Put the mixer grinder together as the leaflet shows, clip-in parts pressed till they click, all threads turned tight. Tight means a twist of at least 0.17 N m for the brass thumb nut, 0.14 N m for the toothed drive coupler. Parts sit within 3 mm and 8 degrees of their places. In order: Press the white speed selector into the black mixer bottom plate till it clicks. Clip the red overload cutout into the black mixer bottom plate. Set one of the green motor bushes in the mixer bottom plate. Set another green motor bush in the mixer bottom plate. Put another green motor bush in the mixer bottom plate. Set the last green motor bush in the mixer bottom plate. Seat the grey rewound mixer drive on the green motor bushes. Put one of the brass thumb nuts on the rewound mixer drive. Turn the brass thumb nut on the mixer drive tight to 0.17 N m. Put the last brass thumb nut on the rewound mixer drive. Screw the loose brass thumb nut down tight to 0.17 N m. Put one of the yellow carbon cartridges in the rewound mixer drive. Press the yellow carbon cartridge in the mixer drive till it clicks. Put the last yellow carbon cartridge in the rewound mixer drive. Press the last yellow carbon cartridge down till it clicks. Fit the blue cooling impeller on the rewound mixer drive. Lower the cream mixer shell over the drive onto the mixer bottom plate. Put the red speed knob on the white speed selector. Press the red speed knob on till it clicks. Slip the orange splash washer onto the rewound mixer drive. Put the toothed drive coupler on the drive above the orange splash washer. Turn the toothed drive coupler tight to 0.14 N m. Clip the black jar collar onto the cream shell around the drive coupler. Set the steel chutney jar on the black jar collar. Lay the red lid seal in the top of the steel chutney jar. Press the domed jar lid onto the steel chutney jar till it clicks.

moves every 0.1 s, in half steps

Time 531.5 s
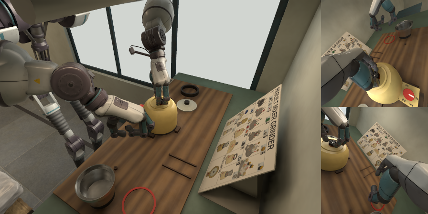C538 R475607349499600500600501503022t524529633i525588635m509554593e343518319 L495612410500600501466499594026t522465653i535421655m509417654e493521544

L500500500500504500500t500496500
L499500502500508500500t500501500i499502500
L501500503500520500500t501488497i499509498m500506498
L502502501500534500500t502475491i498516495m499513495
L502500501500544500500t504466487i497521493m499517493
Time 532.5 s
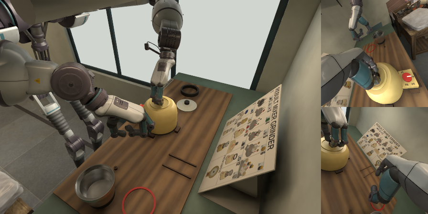C538 R475607349499600500600501503022t524529633i525588635m509554593e343518319 L495612411501600500524499597018t527460652i534423655m508420653e493527544

L500500500500532500500
hold
L500502500500504500500t494469488
hold
Lt493470488
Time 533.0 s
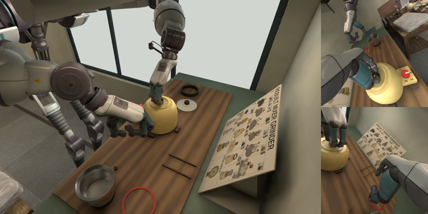C538 R475607349499600500600501503022t524529633i525588635m509554593e343518319 L496612411500600500533500594018t528460652i533423655m508421653e494531543

Lt496484495i499510497m500507498
Lt501500500i500500501m500501500
Lt500501500i500499500m500499500
hold
Lt499500499i500499499m500499499
Lm500499500
Lt499503500i500496500m500496500
Lt498504500m500495500
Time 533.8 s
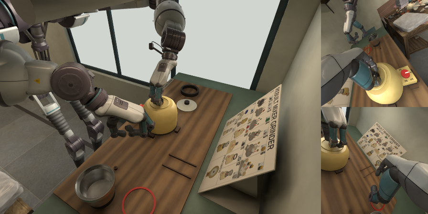C538 R475607349499600500600501503022t524529633i525588635m509554593e343518319 L496612411500600500534500594024t529463652i534420655m507417653e494531543

Lt498504500
Lt497503501i500497500m501499501
L500500500500490500500t496502501i500498500
L500500500500468500500t496501501m501502501e497464505
L500500500500450500500t497501500e495430502
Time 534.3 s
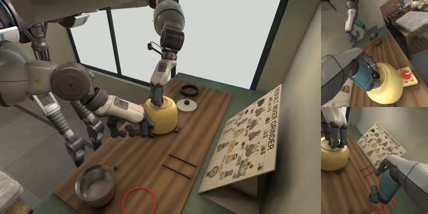C538 R475607349499600500600501503022t524529633i525588635m509554593e343518319 L496612411500600501525499597033t524468653i534415655m508414654e494529543

L498496499500444500500t498501500
L497498501500446500500
L497500501501448498500t499500500e496466500
L498500499501448498500t499500500e501508507
L498502499498452499500e504538514
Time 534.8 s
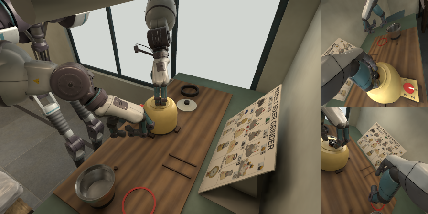C538 R475607349499600500600501503022t524529633i525588635m509554593e343518318 L495612411500600501479499598033t522469653i534415655m509415654e492517543

L503500499498468499500
hold
hold
hold
Li500501500
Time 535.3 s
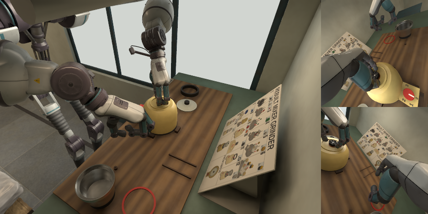C538 R475607349499600500600501503022t524529633i525588635m509554593e343518318 L495612411500600501466499594033t522469653i534415655m509415654e493521544

Lt500497500i500505500m500504500
L502498501500498500500t500496500i500506500m500505500
Lt500496500i500506500m500505500
L500498500500502500500t500496500i500501499m500500499
L500500500500504500500i500501499m500499499
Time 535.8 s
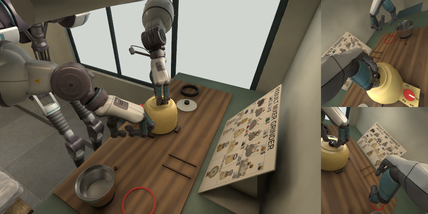C538 R475607349499600500600501503022t524529633i525588635m509554593e343518318 L496612410500600501466499594026t522465653i534420655m509418655e493521544

L500500500500508500500t501489497i499508498m500507497
L502500501500520500500t502476492i498515496m500515495
L502500501500536500500t503466487i497520494m499519493
L502500501500546500500t503467487
L500500500499552502500t502467487i497519493m499517493
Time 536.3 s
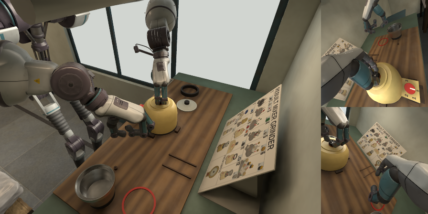C538 R475607349499600500600501503022t524529633i525588635m509554593e343518318 L496612410501600501487499599020t525462653i534422655m508422654e493521544

L499500502499554502500t500467487
L497500501499552502500t497467487i496520493m500515494
L495500502500534500500
L495500502502516501500t493468487i496521492m501513494
hold
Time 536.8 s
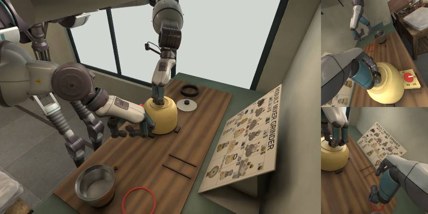C538 R475607349499600500600501503022t524529633i525588635m509554593e343518318 L497612410501600500519500598018t531461652i534420655m507424654e494528544

Lt490469487i497523492m501512494
hold
Lt494484495i498511497m501506497
Lt501500500i499500500m500501500
Lt500501500i499499500m500499500
Lt500501500
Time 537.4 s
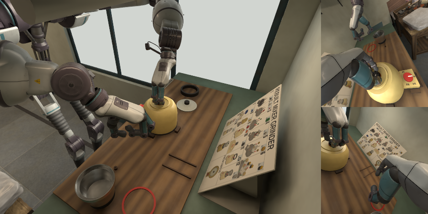C538 R475607349499600500600501503022t524529633i525588635m509554593e343518318 L496612410500600500519499598022t531462652i534418655m507423654e494528544

Lt499501500i500500499m500499500
Li500499500m500499500
Lt499505500i500495500m500495500
Lt495507500i499495500m502492500
Lt493506501i499497500m502492500
Lt493503500m502495500
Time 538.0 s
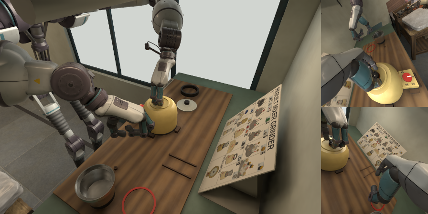C538 R475607349499600500600501503022t524529633i525588635m509554593e343518318 L496612411500600501520499598035t527469653i534413655m508414654e494528544

L501490498t496501500m501499500
L501474498t498500500m500501500e499482502
L500458500t499500500i500501499e497476505
L499456502t499500500e496478507
L500466500e497484505
